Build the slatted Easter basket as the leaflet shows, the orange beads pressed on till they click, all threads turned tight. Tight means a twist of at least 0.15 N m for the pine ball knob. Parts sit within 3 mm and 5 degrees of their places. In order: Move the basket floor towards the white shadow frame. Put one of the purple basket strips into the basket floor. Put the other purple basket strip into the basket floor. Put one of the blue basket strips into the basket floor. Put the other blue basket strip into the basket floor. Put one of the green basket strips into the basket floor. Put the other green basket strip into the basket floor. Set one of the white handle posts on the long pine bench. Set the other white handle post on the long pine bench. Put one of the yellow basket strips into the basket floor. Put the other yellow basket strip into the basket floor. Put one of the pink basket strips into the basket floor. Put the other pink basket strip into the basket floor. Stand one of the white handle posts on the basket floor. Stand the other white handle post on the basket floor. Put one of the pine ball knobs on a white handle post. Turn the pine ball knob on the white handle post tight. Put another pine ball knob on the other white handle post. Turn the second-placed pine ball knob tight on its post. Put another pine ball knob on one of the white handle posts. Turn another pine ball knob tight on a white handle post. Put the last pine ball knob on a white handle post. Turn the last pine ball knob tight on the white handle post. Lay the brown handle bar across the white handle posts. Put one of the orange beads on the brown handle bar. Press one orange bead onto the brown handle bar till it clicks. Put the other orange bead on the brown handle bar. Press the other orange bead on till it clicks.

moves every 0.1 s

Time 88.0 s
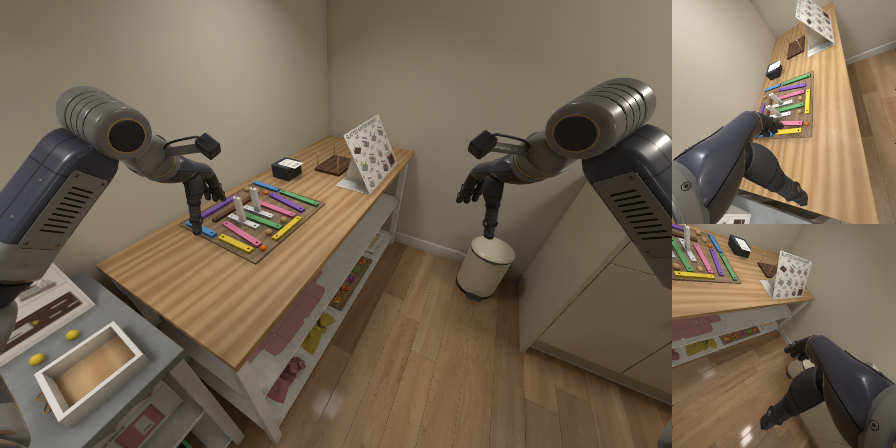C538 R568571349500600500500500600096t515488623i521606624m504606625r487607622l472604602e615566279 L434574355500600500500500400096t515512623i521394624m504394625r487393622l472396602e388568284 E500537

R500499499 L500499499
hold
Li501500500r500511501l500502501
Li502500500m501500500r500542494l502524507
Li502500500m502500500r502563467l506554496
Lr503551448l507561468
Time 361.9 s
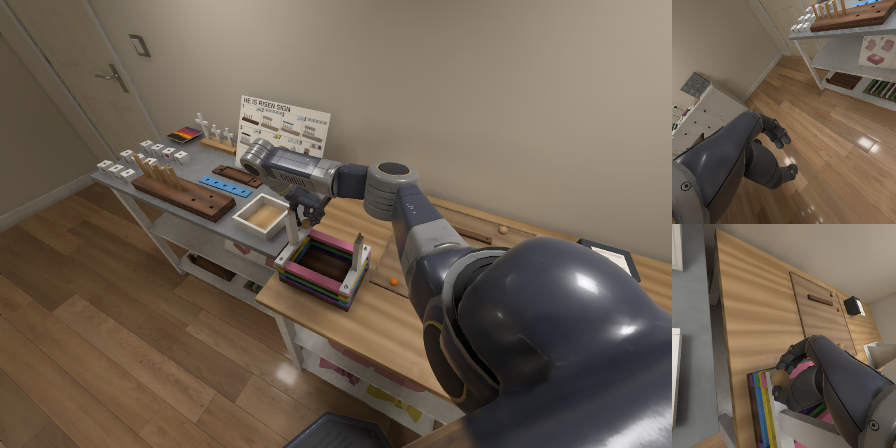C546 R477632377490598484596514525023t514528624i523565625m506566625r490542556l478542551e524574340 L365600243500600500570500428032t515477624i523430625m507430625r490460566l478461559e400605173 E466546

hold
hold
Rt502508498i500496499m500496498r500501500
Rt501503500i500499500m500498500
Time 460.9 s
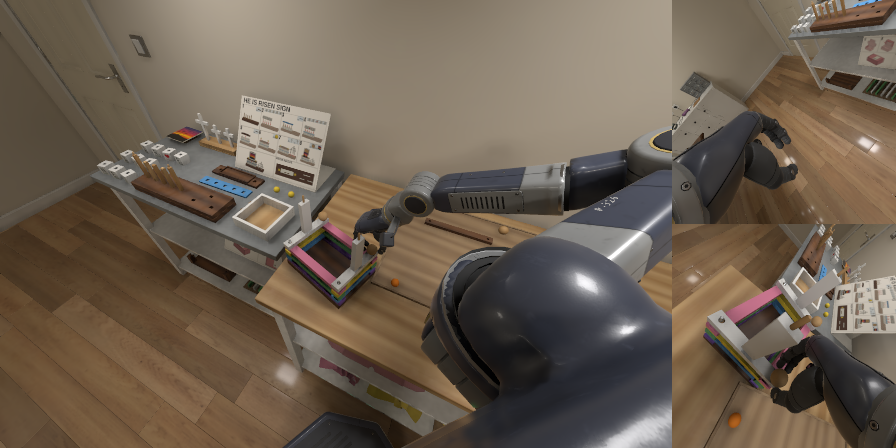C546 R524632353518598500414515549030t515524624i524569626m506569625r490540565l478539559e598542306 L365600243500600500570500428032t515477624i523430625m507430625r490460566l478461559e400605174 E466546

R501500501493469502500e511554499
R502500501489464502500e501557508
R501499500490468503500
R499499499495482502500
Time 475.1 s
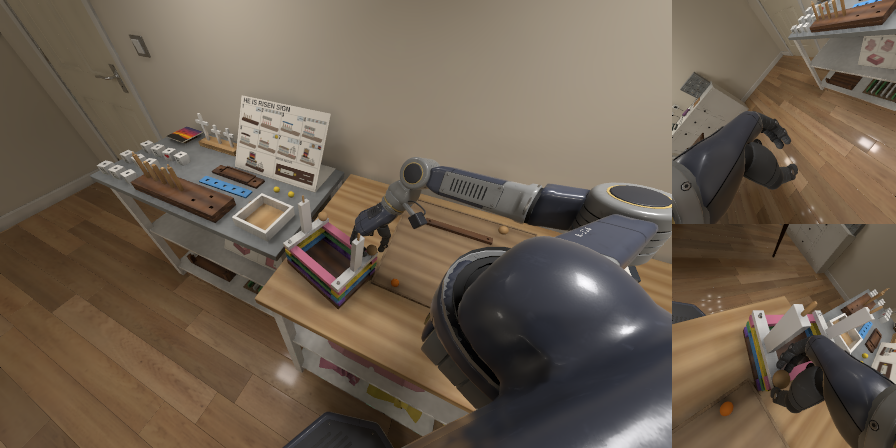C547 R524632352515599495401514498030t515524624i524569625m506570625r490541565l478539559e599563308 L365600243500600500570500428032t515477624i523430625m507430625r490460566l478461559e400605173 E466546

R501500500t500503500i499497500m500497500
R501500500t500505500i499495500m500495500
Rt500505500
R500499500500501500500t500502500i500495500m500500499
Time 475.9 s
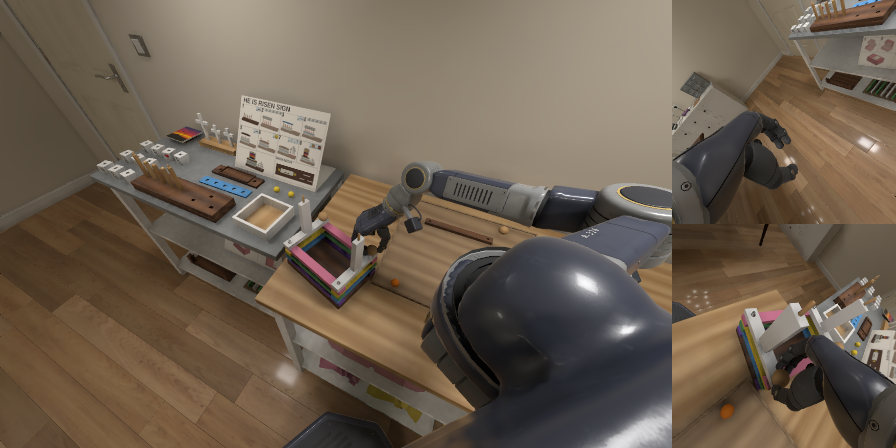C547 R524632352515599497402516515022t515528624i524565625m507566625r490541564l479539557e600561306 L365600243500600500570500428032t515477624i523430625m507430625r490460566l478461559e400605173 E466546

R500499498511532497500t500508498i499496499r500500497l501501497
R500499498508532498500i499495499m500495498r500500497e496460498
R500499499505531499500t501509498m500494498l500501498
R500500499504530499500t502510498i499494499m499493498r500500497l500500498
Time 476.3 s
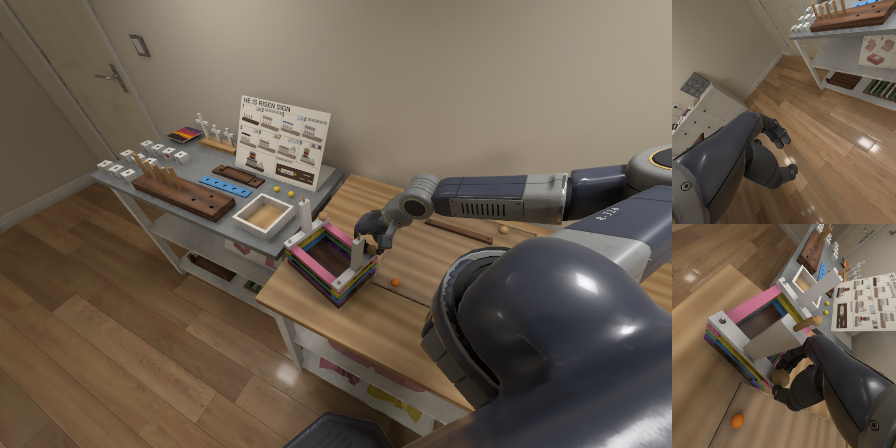C546 R524632352518598499421515559022t515529624i524565625m507567625r490541560l479540554e600546305 L365600243500600500570500428032t515477624i523430625m507430625r490460566l478461559e400605174 E466546

R500500499503533499500l500500498
R501499500501538499500r500501497l500501498
R501499501501542500500m500493497l500501498e489518520
R501500502501547500500
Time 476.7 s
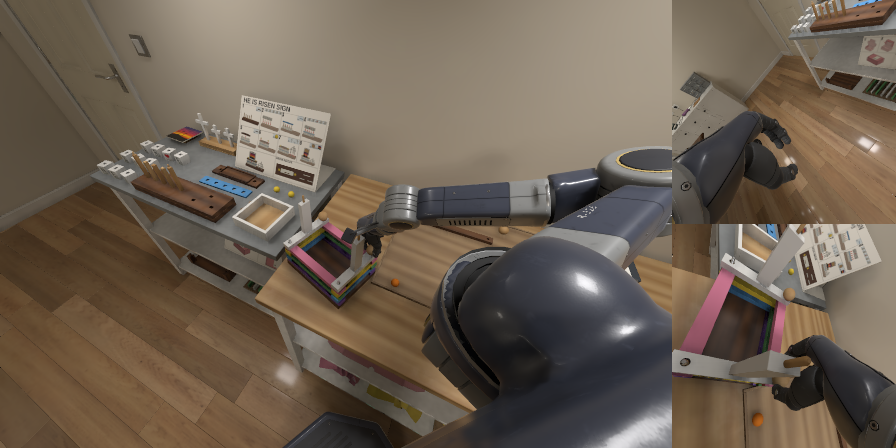C546 R523632352516598491467514594022t515529624i524565626m506567626r490542557l478541552e597550310 L365600243500600500570500428032t515477624i523430625m507430625r490460566l478461559e400605173 E466546

R501500502500551499500r500501498l500501499e476521533
R502500501500553499500e472516534
R502500501500554499500
R502500501500554499500e471519527
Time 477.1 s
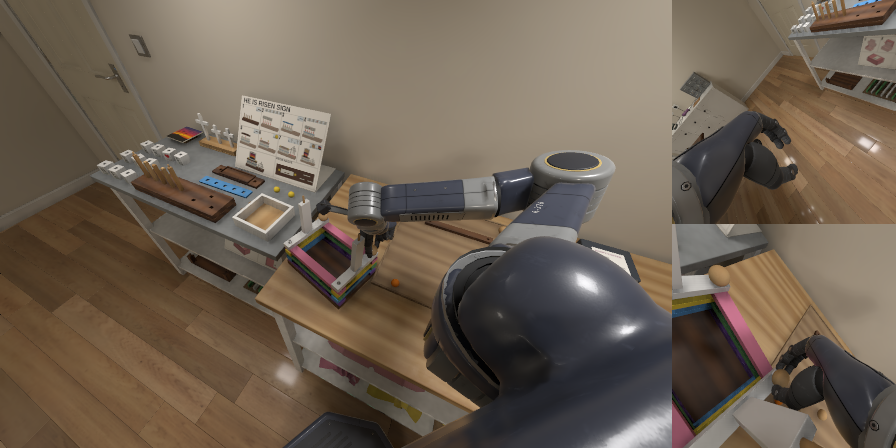C546 R524632352505598482545514588022t515529624i524565625m506566625r490542556l478542551e586559324 L365600243500600500570500428032t515477624i523430625m507430625r490460566l478461559e400605173 E466546

R503500500500553499500e472507523
R503500500499553499500e471488520
R503500500499554500500e474478516
R503500499500554500500e479479511
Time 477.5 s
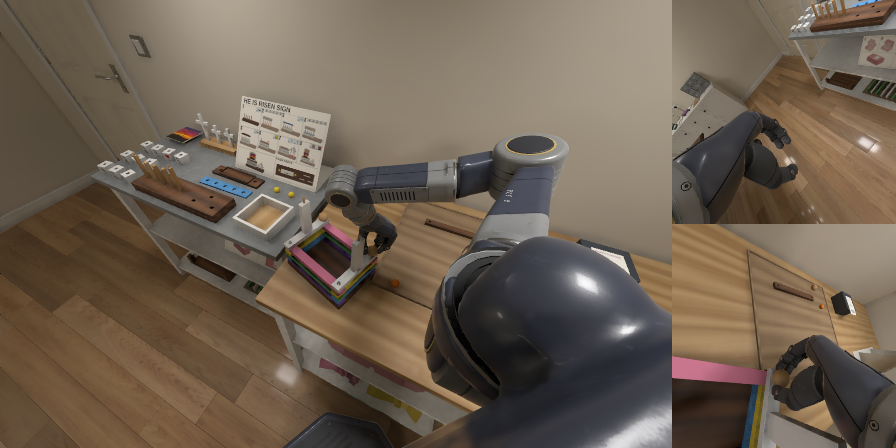C547 R524633353490598483595515528022t515528624i524564625m506566625r490542556l478542551e575556332 L365601243500600500570500428032t515477624i523430625m507430625r490460566l478461559e400605173 E466546

R503499499500549500500e483481507
R502499499500530500500e489488504
R501499499500511500500
hold
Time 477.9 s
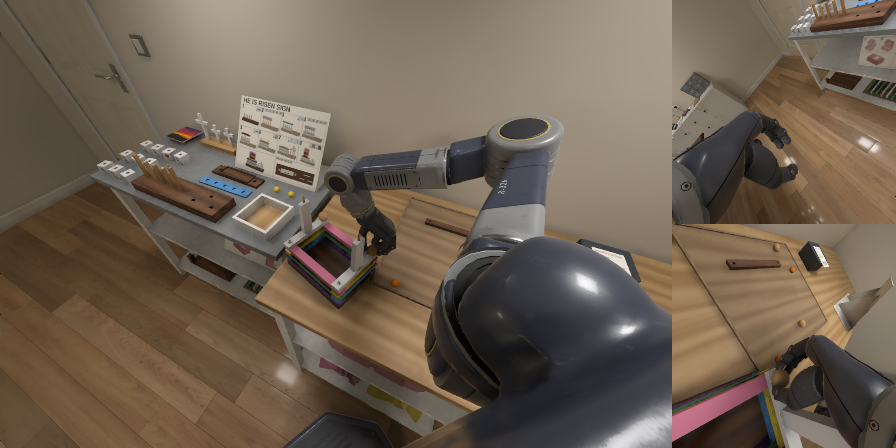C547 R524632353485598488599514490022t515529624i524564625m506566625r490542556l478542551e570551334 L365600243500600500570500428032t515477624i523430625m507430625r490460566l478461559e400605173 E466546

hold
Rt501508498i499496499m500496499r500501500
R501500499500499500500t500503500i500499500m500498500r500501500
Rt500499500i500501500m500501500r500499500
R500500499500495500500t500498500i500502500m500502500r500499500
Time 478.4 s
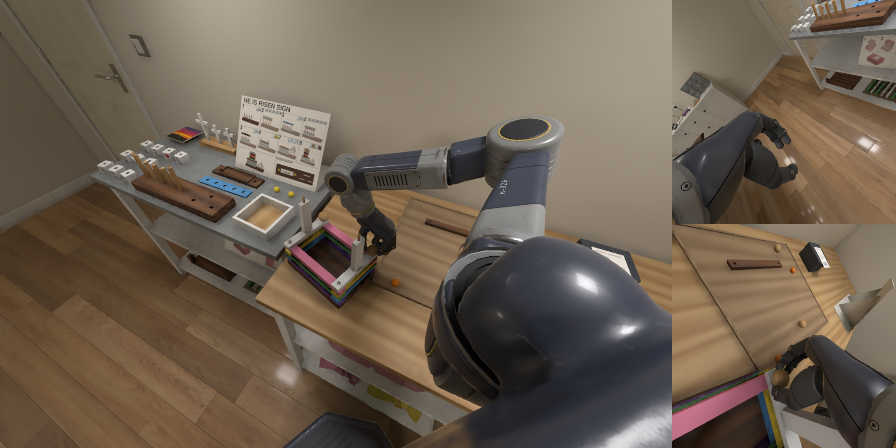C547 R524632353485598488599514492025t515527625i524565626m506567626r490542556l478542551e571551334 L365600243500600500570500428032t515477624i523430625m507430625r490460566l478461559e400605173 E466546

R499500500500477500500t500497500i500503500m500504500e498493500
R499499500500458500500
R499499499500450500500i500502500m500500499r500500501l500500501e504487495
R499499498500448500500m500499500r500500503l501498503e514496491
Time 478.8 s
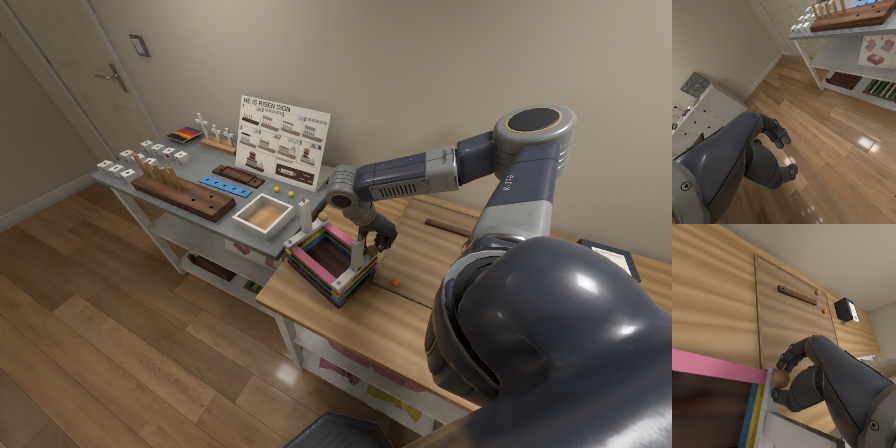C547 R524632353495598481585514551029t514525625i524568626m506570625r490542557l478542552e572547332 L365600243500600500570500428032t515477624i523430625m507430625r490460566l478461559e400605173 E466546

R499499498501447500500m500499500r500499503l500499503
R499500498501447501500r500498507l501498505
R500500498500447501500r500499505l500499503e526487478
R500500497500447500500r500500504e533497473
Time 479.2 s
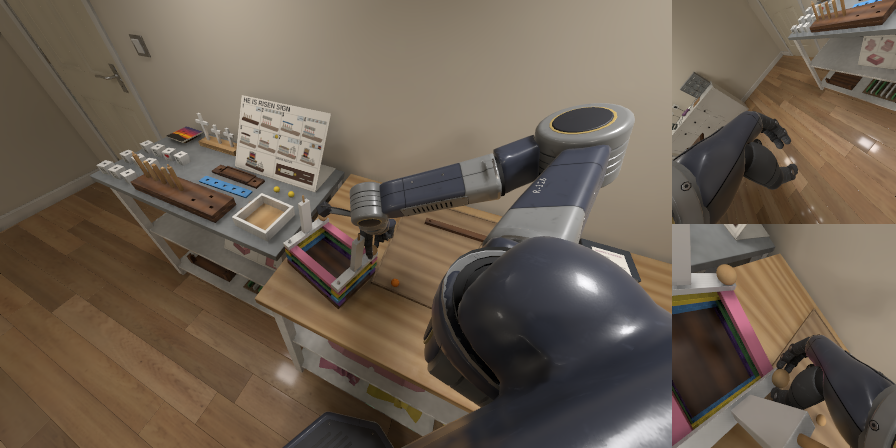C547 R524632352510598483520515597030t514525625i524569626m506569625r490540563l478539556e582544325 L365600243500600500570500428032t515477624i523430625m507430625r490460566l478461559e400605173 E466546

R500499497501447500500r500500502l500500502
R500499498500448501500r500500502l501499502
R501500498500455501500l500500502e521493472
R501500498500462501500l500500502e516496478
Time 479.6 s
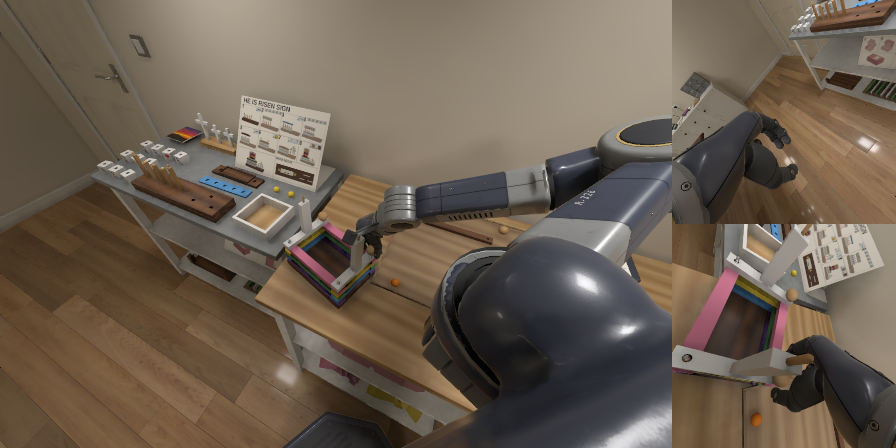C546 R523632352519598494450515586030t514525625i524569626m506569626r490540565l478539559e593542312 L365600243500600500570500428032t515477624i523430625m507430625r490460566l478461559e400605174 E466546

R501500498499465501500e513498482
R501499499498468502500e508499487
R501499500498470502500
R502499500497471502500e505508495
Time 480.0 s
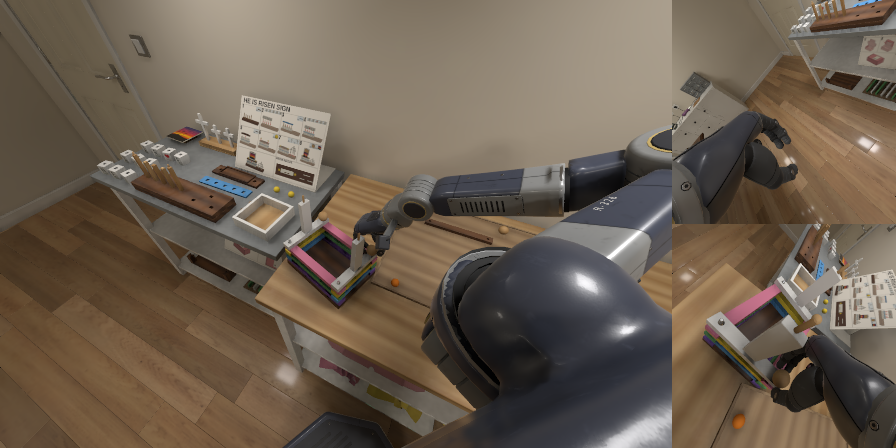C546 R524632352518598500416515552030t514525625i524569626m506569626r490540566l478539560e597541307 L365600243500600500570500428032t515477624i523430625m507430625r490460566l478461559e400605174 E466546

R502500501496471502500e511534495
R501500501493468502500e511556499
R502500500490465502500
R501500499490471503500
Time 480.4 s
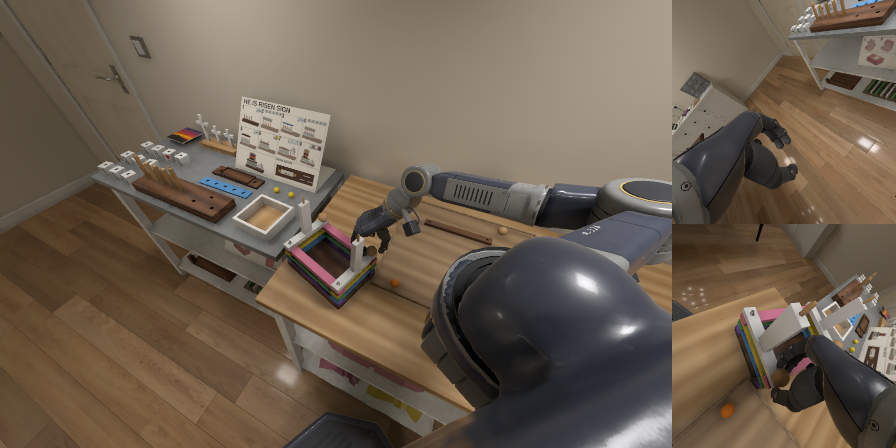C546 R524633352515599496401515506030t514525625i524569626m506569626r490540566l478539560e600559307 L365601243500600500570500428032t515477624i523430625m507430625r490460566l478461559e400606174 E466546

R499499499495485502500
hold
hold
hold
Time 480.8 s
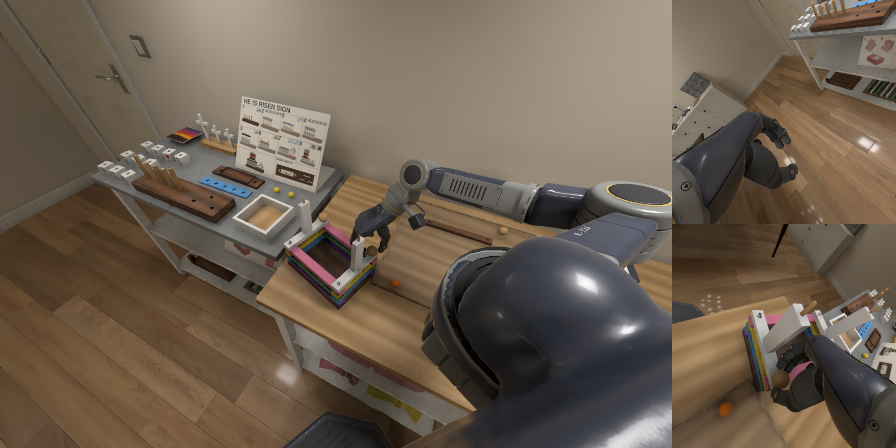C547 R524633352514599495401514498030t514525625i524569626m506569626r490540566l478539560e599562309 L365601243500600500570500428032t515477624i523430625m507430625r490460566l478461559e400606173 E466546

hold
R501500500
R501501500
hold
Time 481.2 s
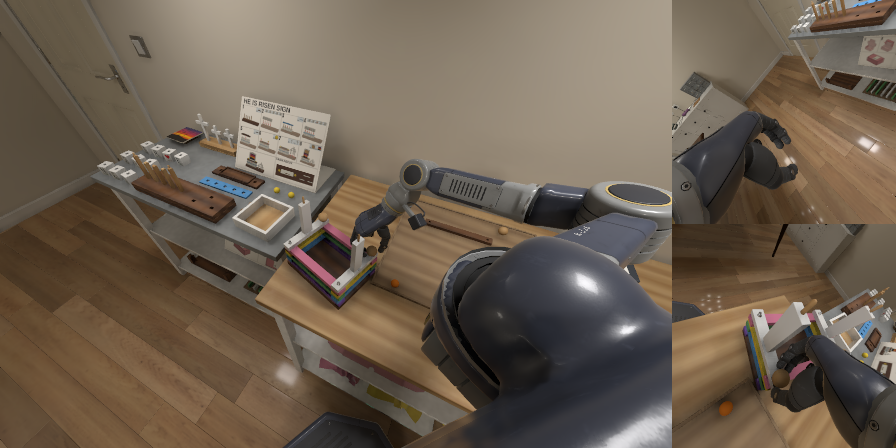C547 R524633352514599495401514498030t514525625i524569626m506569626r490540566l478539560e599562309 L365601243500600500570500428032t515477624i523430625m507430625r490460566l478461559e400606173 E466546

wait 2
Rt501507500i500494500m500495500
R500498499
Ri500494500m500494500
Rt500504499i500498499m500498499
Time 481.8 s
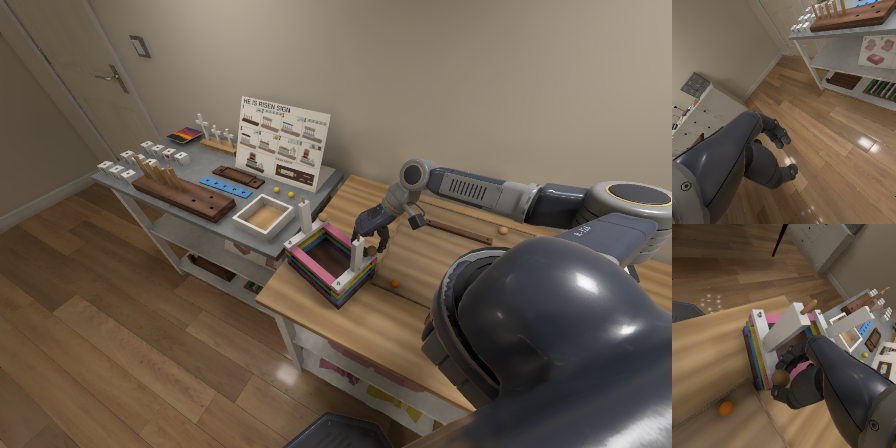C547 R524633352515599495401514498024t515527625i524565626m506566626r490540566l478539560e599562309 L365601243500600500570500428032t515477624i523430625m507430625r490460566l478461559e400606173 E466546

R501499499500501500500t500508497i499496498m500496498r500500499l501500499
R501499499501503500500t501513496i499495498m500495497r500500497l501500497
R501499498505515499500t501513496i499494498m500494497
R500499498509529497500r500500497l501500497e508474486
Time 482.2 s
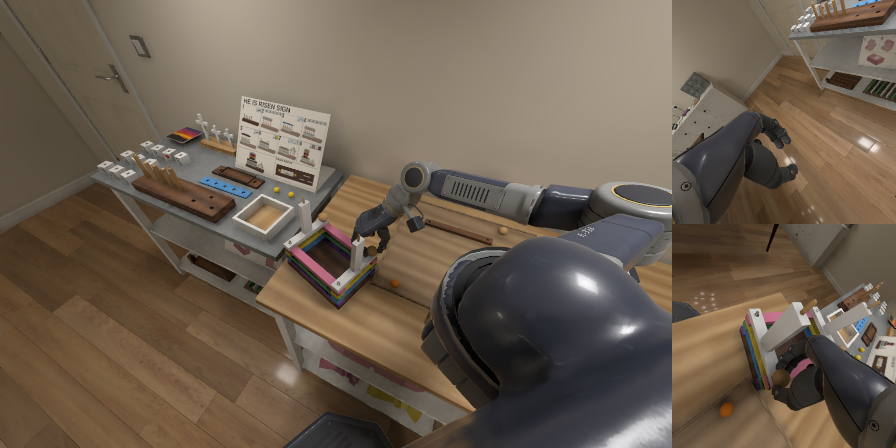C547 R524633352515599496402515509022t515529624i524565625m506566625r490540563l479539557e600561306 L365601243500600500570500428032t515477624i523430625m507430625r490460566l478461559e400605173 E466546

R500499498511534497500r500500497l501500497e499452493
R500498498508531498500
R500499499505528499500i499494499m499493498r500500497l500500498
R500499500504528499500m499492497r499500497l500500498
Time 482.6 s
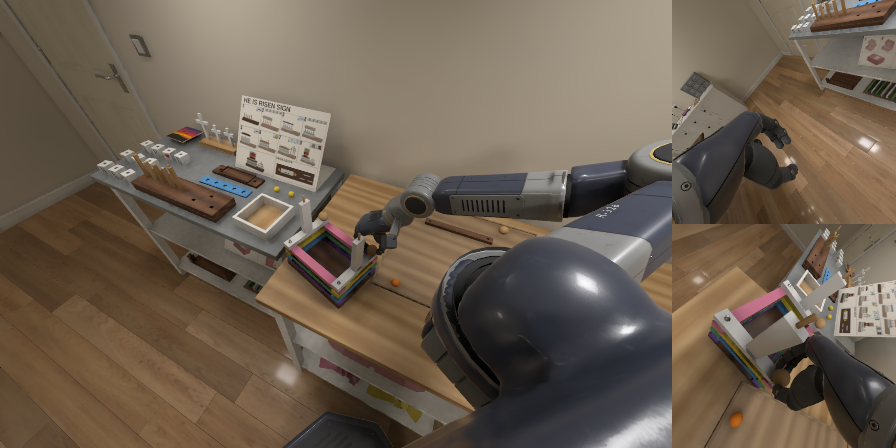C546 R524632352518598500417515554022t514529624i524565625m506567626r491540560l479539554e599543306 L365600243500600500570500429032t515477624i523430625m507430625r490460566l478461559e400605174 E466546

R500499499503530499500
R500499500501536499500e495512513
R501499501501541500500t503510497m500492497r500501498l500501499
R501499501501546500500e487519524
